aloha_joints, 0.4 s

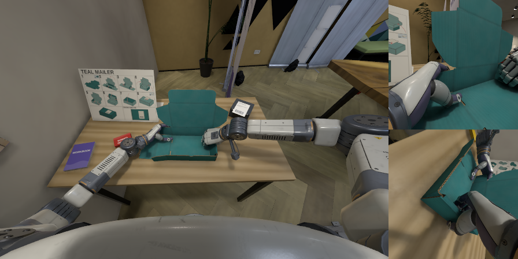R joints 75 44 -106 109 58 -36 -18, 495 -97 805, 35 -15 -93, 4 99 -14, 26, tips 13 27 123, 20 69 124, 4 68 124, -12 66 121, -28 68 109. L joints 13 37 -33 86 129 -24 -51, 559 129 807, 17 -81 -56, -87 14 -47, 40, tips 16 -20 124, 21 -76 126, 4 -75 125, -13 -75 121, -28 -77 109. Torso joints 696. Base. Head 0 52. Camera 125 0 1401, 62 0 -79, 0 -100 0
[0.231, 0.646, -0.571, 1.496, 2.255, -0.426, -0.887, 0.42, 0.016, -0.020, 0.124, 0.021, -0.076, 0.126, 0.004, -0.075, 0.125, -0.013, -0.075, 0.121, -0.028, -0.077, 0.109, 1.308, 0.760, -1.845, 1.896, 1.017, -0.631, -0.317, 0.27, 0.013, 0.027, 0.123, 0.020, 0.069, 0.124, 0.004, 0.068, 0.124, -0.012, 0.066, 0.121, -0.028, 0.068, 0.109, 0.696, 0.000, 0.000, 0.000, 0.001, 0.907]

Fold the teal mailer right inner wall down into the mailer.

[0.225, 0.645, -0.569, 1.498, 2.254, -0.426, -0.892, 0.47, 0.012, -0.014, 0.124, 0.021, -0.074, 0.125, 0.004, -0.075, 0.125, -0.013, -0.076, 0.121, -0.028, -0.077, 0.109, 1.295, 0.773, -1.835, 1.914, 0.956, -0.632, -0.289, 0.11, 0.013, 0.031, 0.122, 0.020, 0.067, 0.124, 0.004, 0.067, 0.124, -0.012, 0.066, 0.121, -0.028, 0.068, 0.109, 0.696, 0.000, 0.000, 0.000, 0.001, 0.907]
